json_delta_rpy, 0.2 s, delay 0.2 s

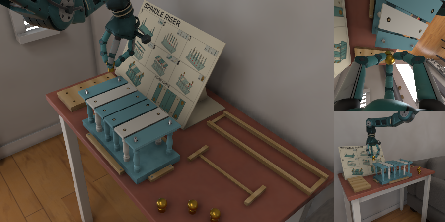R 584 35 195, -27 23 -93, -71 61 36, 22, tips 0 -17 152, 18 10 152, -18 10 152. Base. Camera -227 -509 763, 72 32 -62, 41 -91 1

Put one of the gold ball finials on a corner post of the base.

{"arm": {"position": {"x": -0.6, "y": -7.2, "z": -4.2}, "rotation": {"roll": 0.0, "pitch": 0.2, "yaw": 10.1}, "grip": 0.05}}
